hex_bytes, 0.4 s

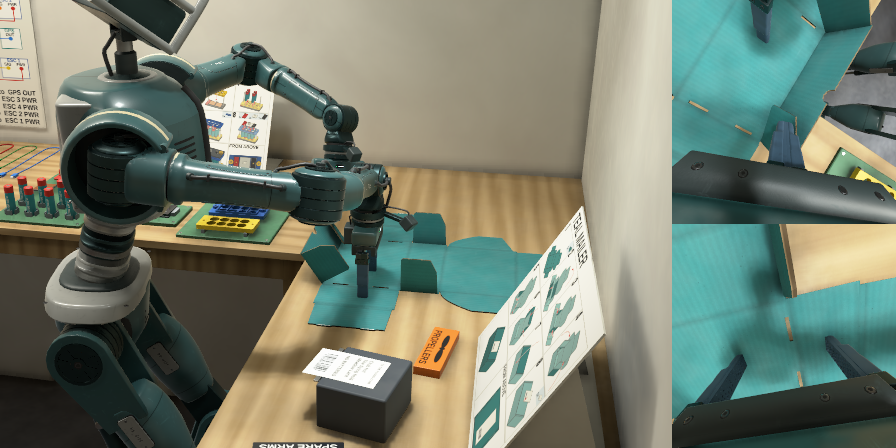R 61 764 1557, 0 100 0, -18 0 -98, 110. L -3 706 1747, -6 94 -33, -98 -11 -14, 0. Base. Camera 779, 0 38 92, 100 0 0

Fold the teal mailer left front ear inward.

80080080080080080000080285384B80080E801FFF800800800
